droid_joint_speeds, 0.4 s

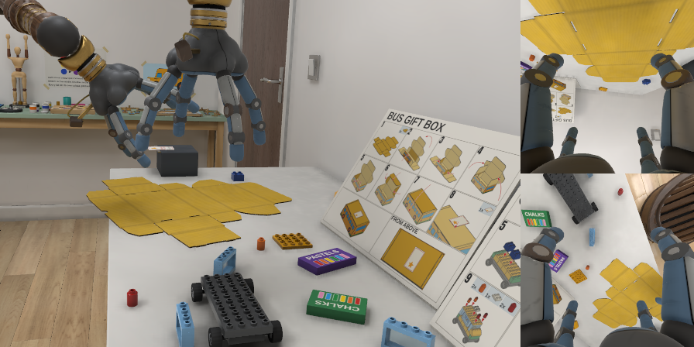R joints 78 44 -96 106 44 -97 -62, 569 -367 225, 0 0 -100, 0 100 0, 195, tips 0 -110 179, 109 0 179, 0 109 179, -109 0 179. L joints 35 46 -120 104 -9 -73 48, 612 -45 189, 72 -12 -68, -40 72 -56, 195, tips 0 110 179, 110 0 179, 0 -110 179, -110 0 179. Torso joints 594. Base. Camera 191 -1131 371, 53 82 -23, 84 -53 6

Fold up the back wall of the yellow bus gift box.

[0.00, 0.00, 0.00, 0.00, 0.00, 0.00, 0.00, 0.00, 0.000, 0.000, 0.000, 0.000, 0.000, 0.000, 0.000, 0.000, 0.000, 0.000, 0.000, 0.000, 0.10, 0.09, -0.20, 0.07, -0.08, 0.02, 0.03, 0.00, 0.000, 0.000, 0.000, 0.000, 0.000, 0.000, 0.000, 0.000, 0.000, 0.000, 0.000, 0.000, 0.001, 0.000, 0.000, 0.000]
